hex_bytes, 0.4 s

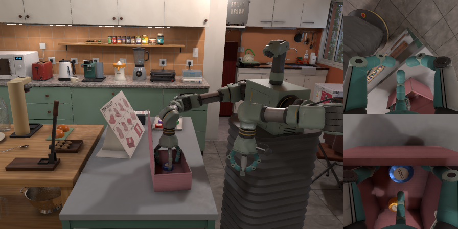R -5 652 1249, -1 100 0, 93 1 -37, 91, tips 0 -53 146, 46 27 146, -46 27 147. L 282 542 968, 0 100 0, -26 0 -97, 23, tips 0 20 133, 17 -10 133, -17 -10 133. Base. Camera 693, 1 31 95, 100 -2 0

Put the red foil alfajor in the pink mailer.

A238035067F880782C5BF800800800800800800800800800800800800800800800D55800800800800800800800800800800800800
